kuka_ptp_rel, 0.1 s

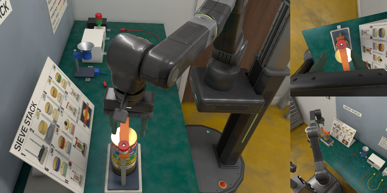R joints -55 48 41 0 91 151, 484 499 1110, 0 0 -100, 99 -10 0, 61. Torso joints 476. Base. Camera 485 902 1602, -7 -73 -68, -100 3 6

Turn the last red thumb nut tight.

PTP_REL {A1 -0.12, A2 -2.69, A3 3.97, A4 0.00, A5 -1.26, A6 0.12}
GRIP(71.3)
